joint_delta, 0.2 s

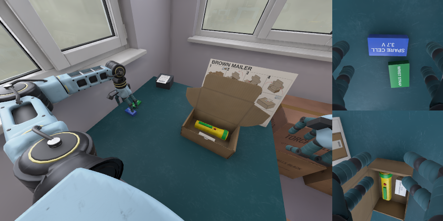R joints 121 55 -101 118 -85 84 59, 469 -184 240, 34 2 -94, -94 -6 -34, 39, tips 19 -27 131, 19 28 131, -19 27 131, -19 -28 131. L joints 73 94 -78 99 -90 85 97, 386 515 79, 0 0 -100, -5 100 0, 93, tips 19 55 131, 19 -55 132, -19 -55 131, -19 55 131. Torso joints 574. Base. Head 35 46. Camera 118 47 535, 57 40 -72, 57 -82 0

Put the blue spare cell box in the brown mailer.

R500501500501500500500501t500501500i500501500m500501500r500500500 L454473463471486416503501t500500500i500500500m500500500r500500500 B500500500
